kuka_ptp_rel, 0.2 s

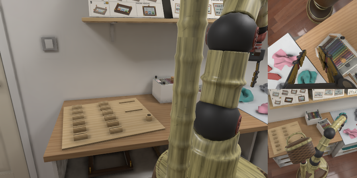R joints 68 6 24 85 0 64 -21, 242 -526 219, 0 0 -100, 74 68 0, 50. Torso joints 114. Base. Camera -250 418 487, 83 -46 -32, -48 -87 0

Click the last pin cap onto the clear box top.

PTP_REL {A1 1.51, A2 -1.71, A3 -0.24, A4 1.13, A5 -0.02, A6 0.84, A7 -1.51}
